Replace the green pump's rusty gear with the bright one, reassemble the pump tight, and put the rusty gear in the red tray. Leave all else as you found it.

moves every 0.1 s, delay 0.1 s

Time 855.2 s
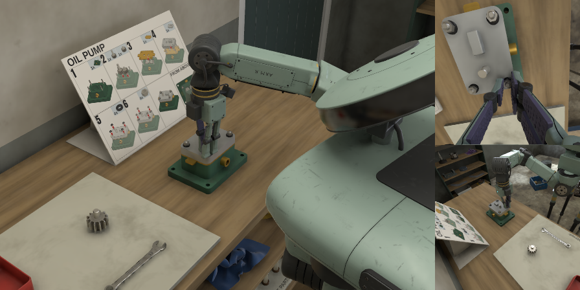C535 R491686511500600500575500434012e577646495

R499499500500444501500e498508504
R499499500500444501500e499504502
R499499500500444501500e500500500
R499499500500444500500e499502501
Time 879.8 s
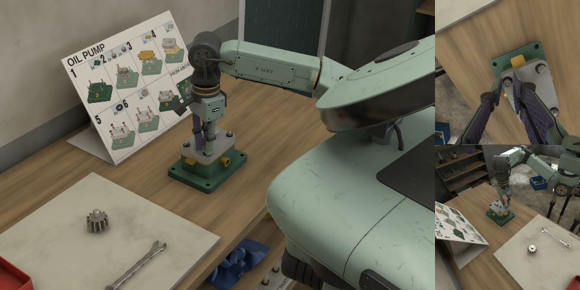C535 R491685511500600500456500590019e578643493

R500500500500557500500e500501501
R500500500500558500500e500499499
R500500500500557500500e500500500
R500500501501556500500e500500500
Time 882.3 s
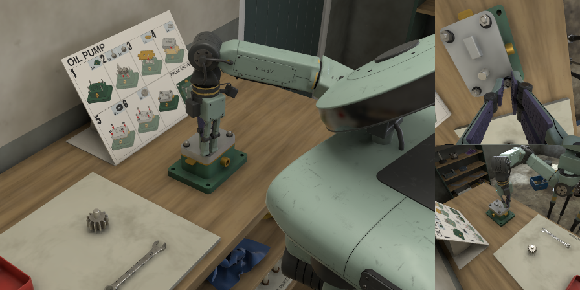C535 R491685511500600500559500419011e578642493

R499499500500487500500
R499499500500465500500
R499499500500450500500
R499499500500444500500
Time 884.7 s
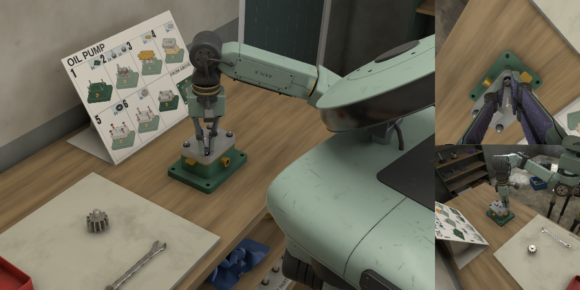C535 R491685511500600500401500485011e576652498

R499498500
hold
hold
R500500500
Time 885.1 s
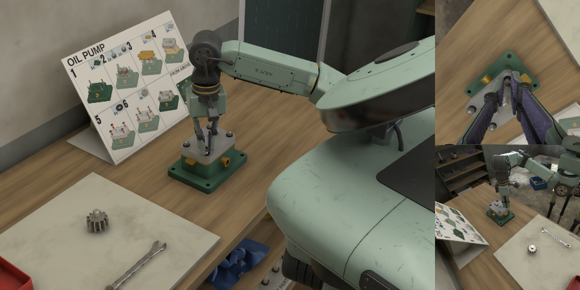C535 R491684511500600500403500477011e576649497

hold
R500497500
R500493500
R501490500500504500500
R504490499500512500500
R510492496500523500500
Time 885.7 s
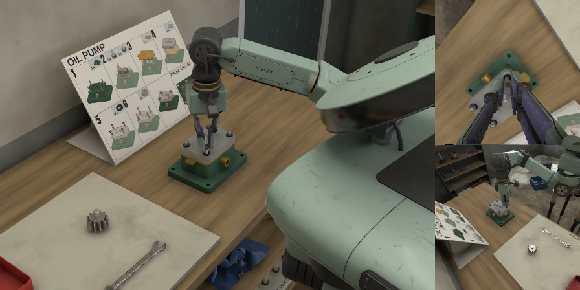C535 R491682511500600500402500479011e576648496

R517495494500533500500e519483483
R523497492500541500500e524487482
R527498491500546500500e525498486
R527501491499548500500e524509491
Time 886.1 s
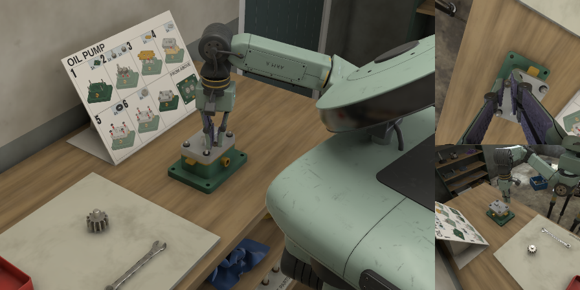C535 R498679509500600501403500525011e583642490

R526505491499549500500e524508489
R523512492499550500500e522508489
R518520494499550499500e519503488
R512526496499551499500e515508494
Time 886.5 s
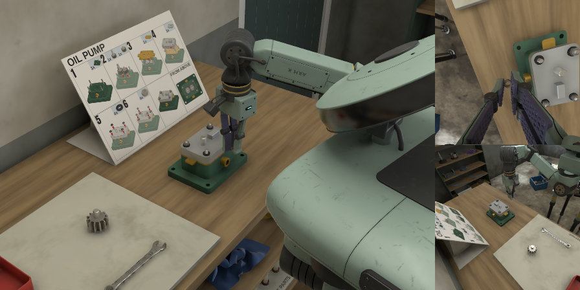C535 R509681505499600500443499582011e594645485

R506528498500549500500e510505495
R502529500501549500500e508501494
R501530500500547500500e505506499
R500530500500536500500e504510502
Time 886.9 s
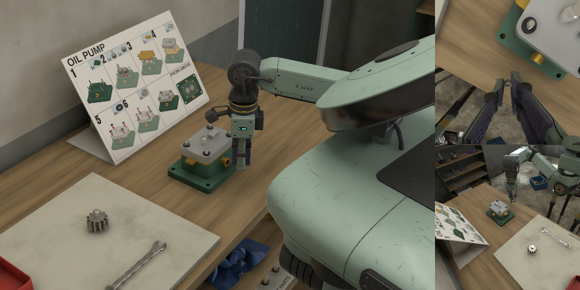C535 R512693504500600500512500599011e599647482

R500530500500517500500
R500525500
R500518499
R500511499
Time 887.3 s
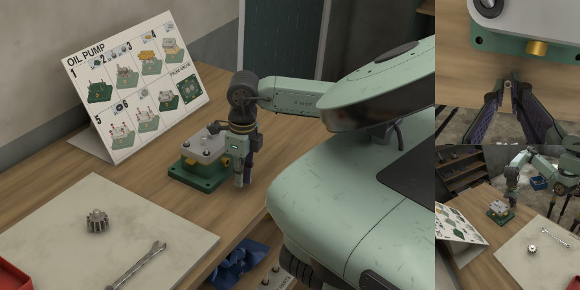C535 R512706504501600500544500590011e600651484

R500505500
hold
hold
hold
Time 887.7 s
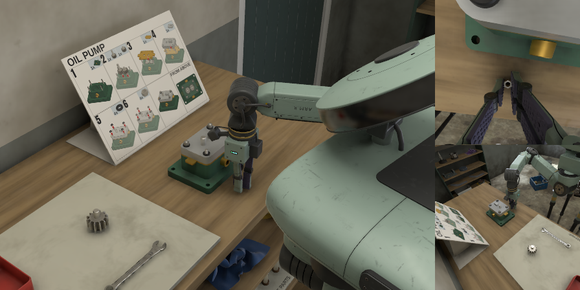C535 R512709504500600500544500590011e600652484

R500500500500500500511
hold
hold
hold
hold
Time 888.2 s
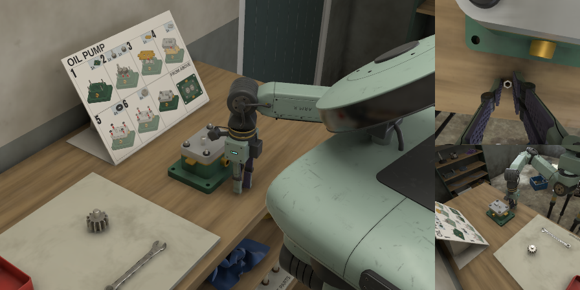C535 R512709504500600500544500590022e600652484

hold
R500493500
R500484500500503500500
R500475500500516500500
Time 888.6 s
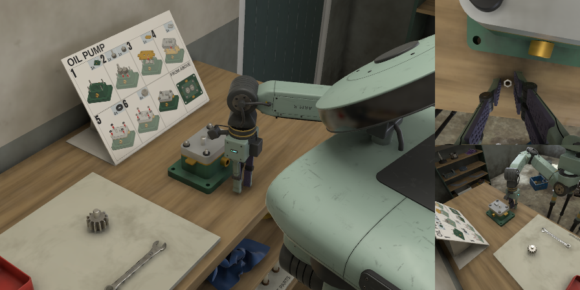C535 R512706504500600500544500590022e600652484

R500469500500530500500e498490497
R499464500500540500500e496495501
R497460501500546500500e492495504
R491460505500548500500e484495510
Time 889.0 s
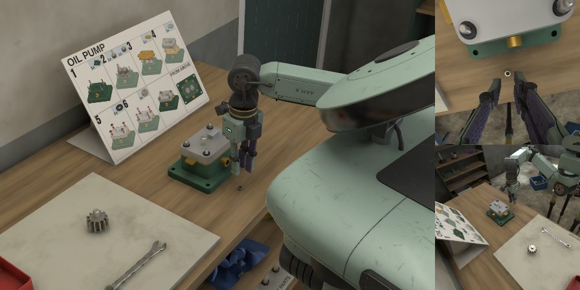C535 R512692504500600500580500560022e599648482

R483465508500549500500e476495515
R471477514500551500500e467491517
R463490518500552499500e462485515
R459498519500551500500e460489516
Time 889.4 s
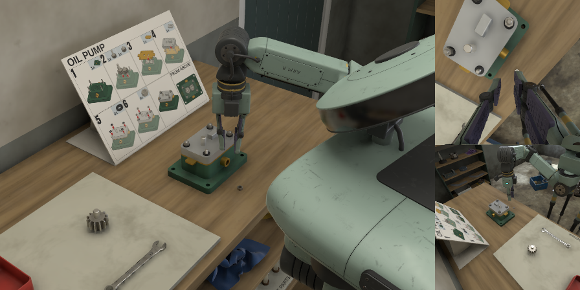C535 R503680508500600500600500491022e590645488

R459500519500549500500e461490514
R460501519500548500500e461497515
R463500518501544500500e464498512
R470501514501536500500e470504511
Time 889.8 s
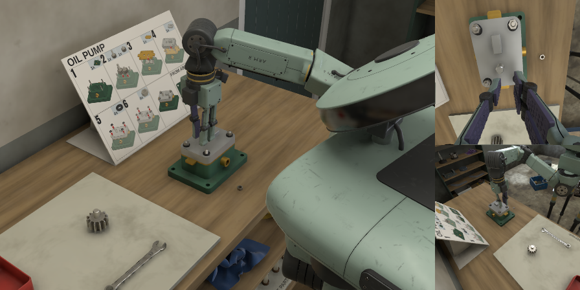C535 R487679516500600499570499428022e573640494

R477501511501529500500e477504508
R487502506501516501500e487503505
R495500503
hold
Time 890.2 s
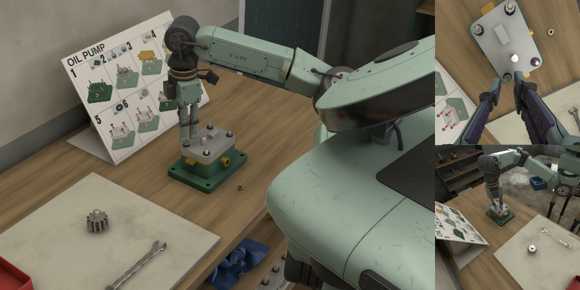C535 R478680520500600500542499409022e563642497

R501500500500500500500
R500502500
R500508500
R500514500
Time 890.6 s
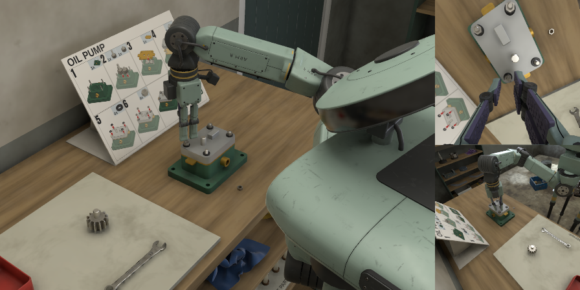C535 R478680520500600500542500409022e563642497

R500516500
R500514500
R500508500
hold
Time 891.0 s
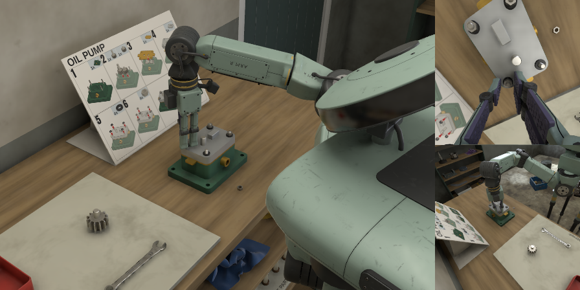C535 R479686520500600500542500409022e564644498

hold
R500500500500500500478
hold
hold
hold
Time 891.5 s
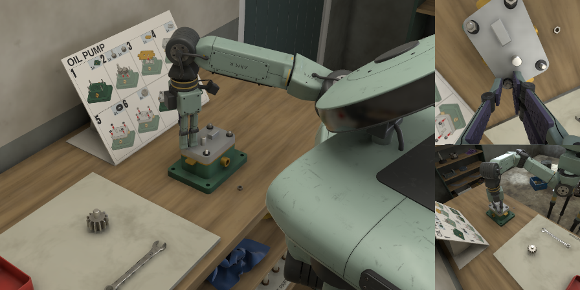C535 R479686520500600500542500409015e564644499

hold
hold
hold
hold
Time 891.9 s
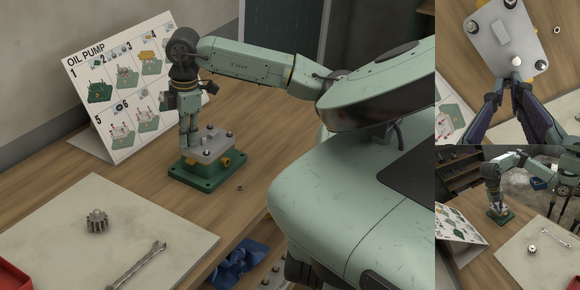C535 R479686520500600500542500409011e564644499

hold
hold
R500500500500477500500
R499500500500454500500
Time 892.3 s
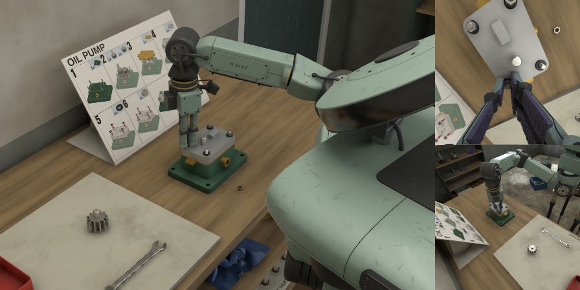C535 R479686520500600500544500410011e564644499

R499500500500443500500
R500500500500444500500
R500500500500444500500
R500500500500443500500e499507503
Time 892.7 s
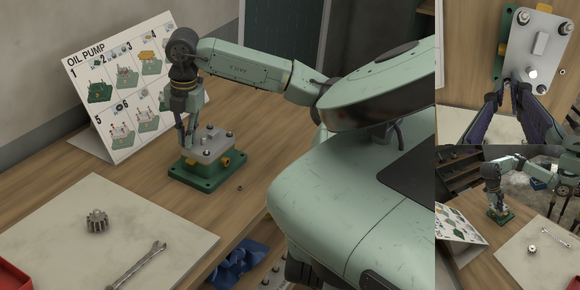C535 R478686520500600500596500471011e563650501

R500500500500444500500
R500500500500443500500e500500500
R500500500500444500500e501498499
R500500500500444500500e500500500
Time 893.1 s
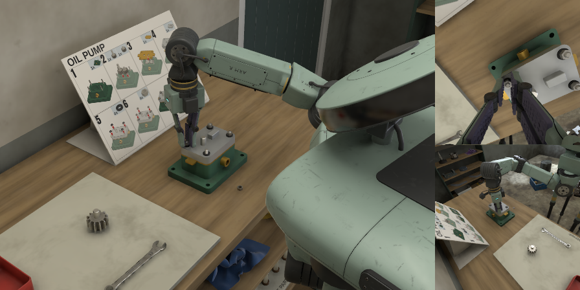C535 R479686520500600500585500552011e563653503

R500500500500443500500e501498499
R500500500500442500500
R500500500500443500500e501498499
R500499501500444500500
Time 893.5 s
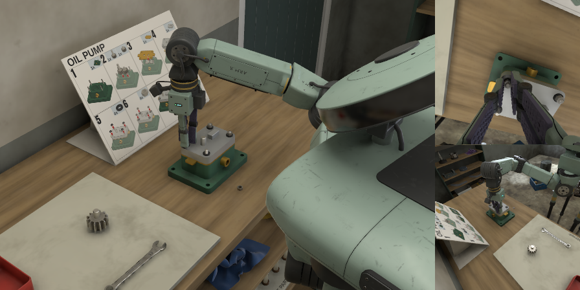C535 R479686520500600500519500598011e563653503

R500500501500444500500e500498499
R500499501500443500500e500498499
R500499501500443500500e500500500
R500499501500443500500e500498500
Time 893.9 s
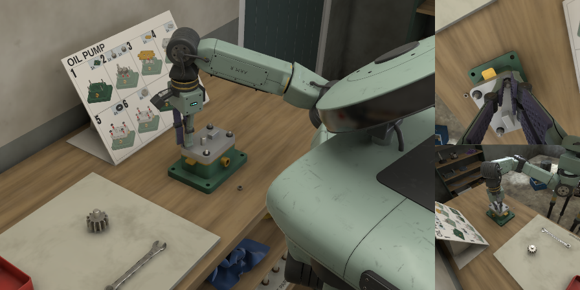C535 R479686520500600500440500580011e563653502

R500499501500443500500
R500499501500443500500e500497499
R500499501500443500500e500498499
R499499500500443500500e500498499
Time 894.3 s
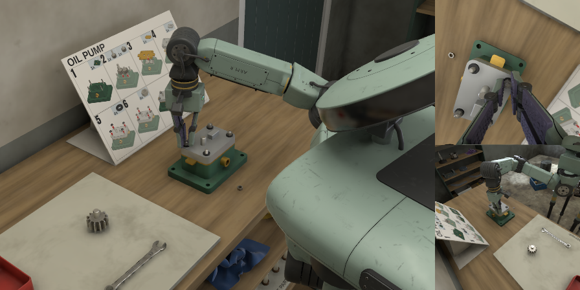C535 R479686520500600500400500509011e563653503

R499499501500443500500e500498499
R499499500500444500500
R500499501500443500500e499503501
R500499500500448500510e499499500
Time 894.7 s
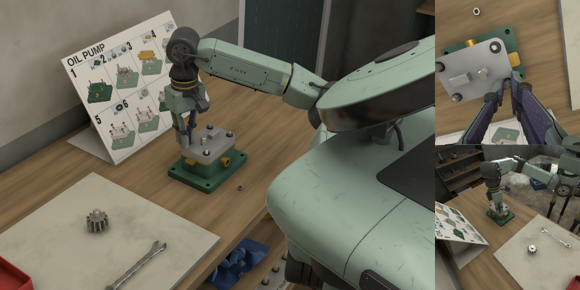C535 R479686520500600500426500433011e563653503

R500499500500466500508
R500500500500487500500
hold
R500500500500504500500
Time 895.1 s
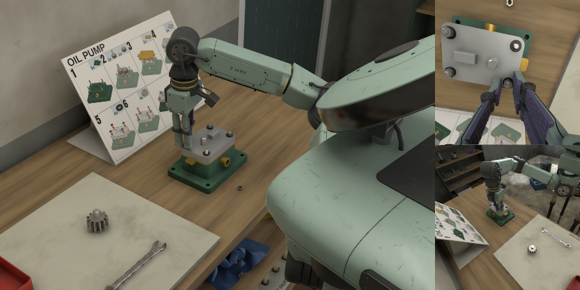C535 R479686520500600500459500409019e562654503

R500500500500524500500
R500500500500544500500e504485493
R500500500500555500500
R500499500500557501500
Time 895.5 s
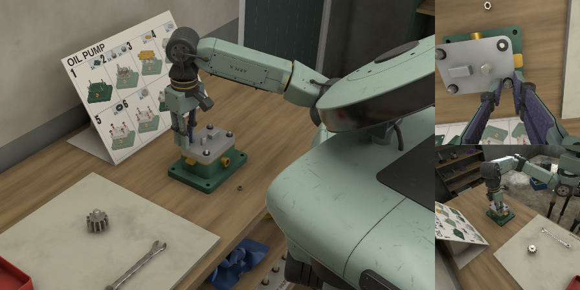C535 R479686520500600500425500434019e563651502

R500499500500558501500
R501500500500558500500e502488494
R500500499500558500500e501493497
R500500500500557500500e500499500
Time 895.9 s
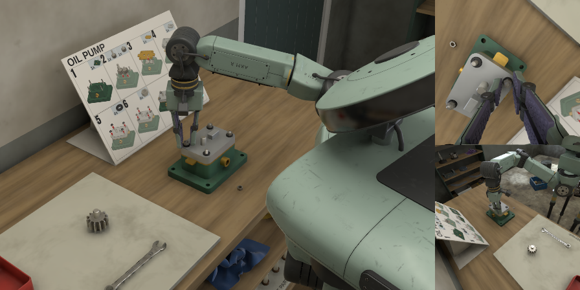C535 R479686520500600500401500511019e564644498

R500500500500557500500e500500500
R500500500500556500500e500501500
R499500500500556500500e500500500
R499500500500557500500e500501501
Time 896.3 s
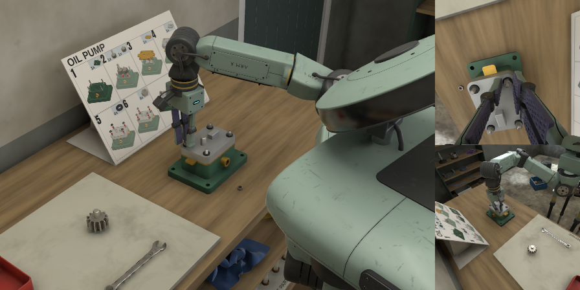C535 R479686520500600500442500581019e564644498

R500500500500557500500e502499499
R500500500500558500500e501501500
R500500500500558500500e499500500
R499500500500556500500e500501500
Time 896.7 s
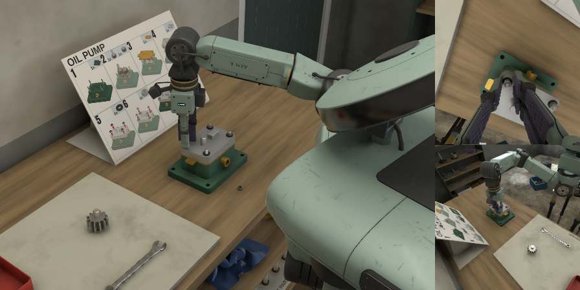C535 R479686520500600500522500597019e564644498

R500500500500556500500e500499499
R500500500500557500500e500500500
R500500500500557500500e500499500
R499500500500557500500e500501501
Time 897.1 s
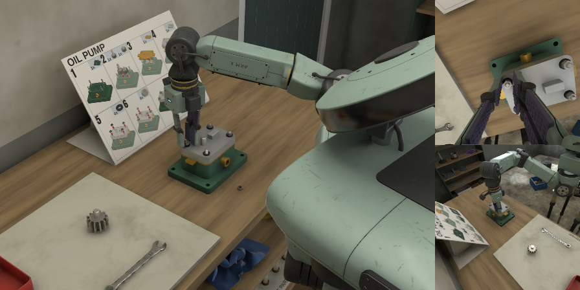C535 R479686520500600500587500549019e564644498

R500500500500557500500e500499500
R500500500500556500500e500501500
R500500500500556500500e500499499
R500500501500555500500e500500500
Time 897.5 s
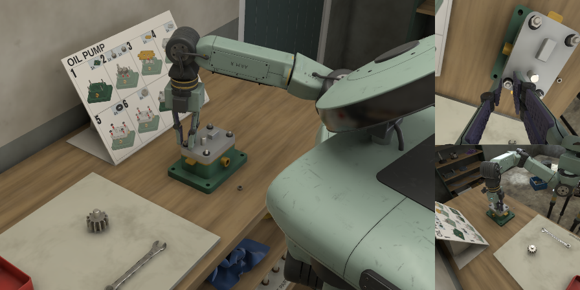C535 R478686520500600500595500468019e564644498

R500500501500547500500e499502502
R500500500500537500500
R500500500500520500500
R500499500500507500500
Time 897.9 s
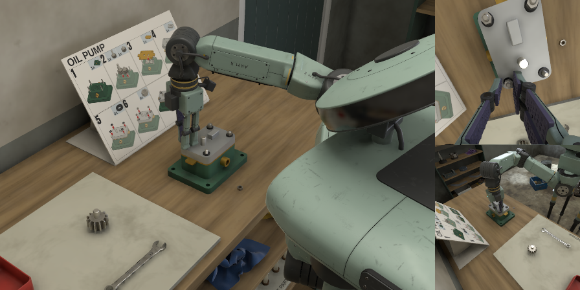C535 R478686520500600500558500419019e564643498

R501500500
hold
R500500500500500499500
R500500500500505499500
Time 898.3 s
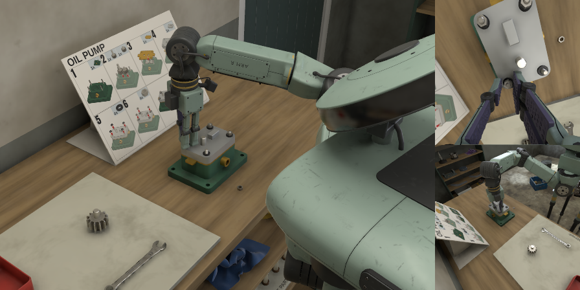C535 R479686520500600500556500417019e565643498

R500500500500509500500
hold
R500500500500502500500
hold
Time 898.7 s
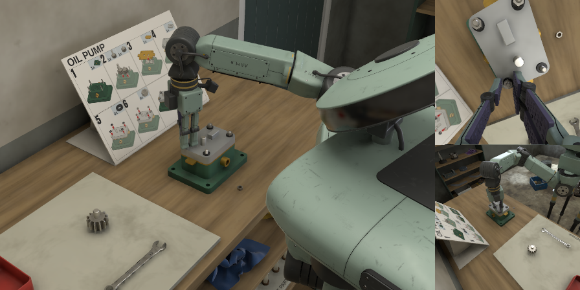C535 R479686520500600500549500413019e564642497

R500500500500500500481
hold
hold
hold
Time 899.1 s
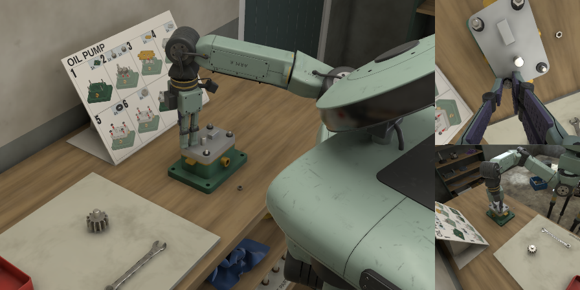C535 R479686520500600500549500413013e564642497

hold
hold
hold
hold
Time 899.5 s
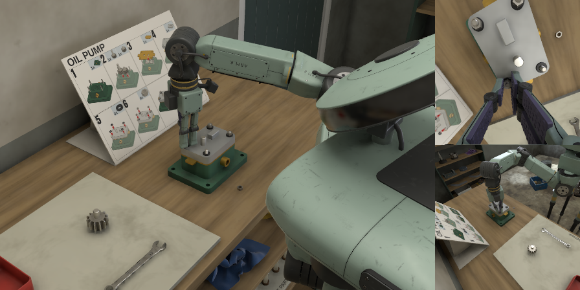C535 R479686520500600500549500413011e564642497

R500500500500488500500
R500500500500466500500
R500500500500450500500e498518509
R500500500500444500500
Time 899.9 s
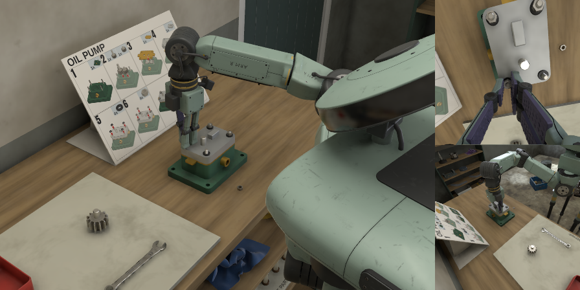C535 R479686520500600500574500433011e564644498

R500500500500442500500
R500500500500444500500
R500500500500444500500e499508503
R500500500500443500500e499505502
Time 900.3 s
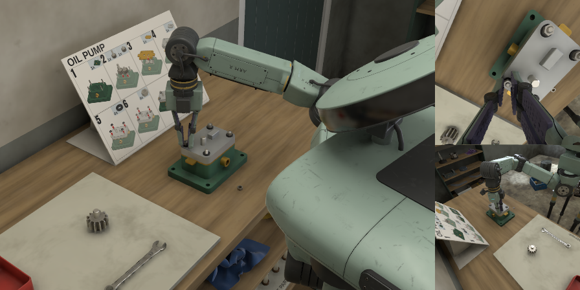C535 R478686520500600500600500509011e563651502

R500500500500442500500e500502501
R500500500500444500500e501498499
R500500500500444500500
R500500500500443500500e501499499
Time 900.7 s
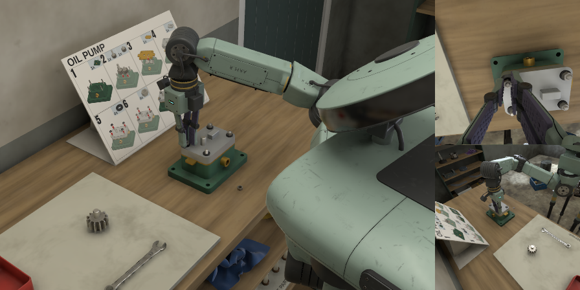C535 R479686520500600500559500580011e563652502

R500500500500443500500
R500500500500443500500e501497499
R500500501500443500500e501497499
R500500500499443500500e500499500
